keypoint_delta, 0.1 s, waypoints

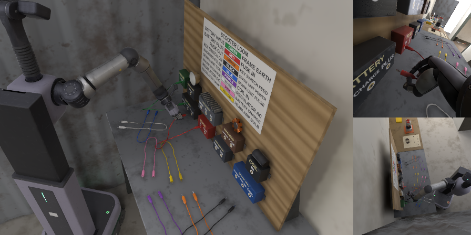R 26 993 1175, 50 85 15, 29 -1 -96, 2, tips 15 27 91, 15 47 92, 6 37 55, -8 35 50. Base. Camera 1062, 0 65 76, 100 0 0

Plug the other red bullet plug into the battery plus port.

R507502502499500499497500507t500503499i501496498m500500500r500500499 B500500500
